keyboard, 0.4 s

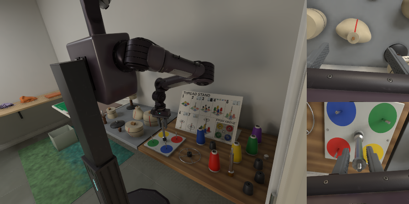R -10 512 849, 0 100 0, -89 0 45, 32. L -274 353 1285, 0 100 0, -73 0 68, 110. Base. Camera 645, -5 37 93, 99 14 0

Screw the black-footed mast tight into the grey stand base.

R> a1 q37
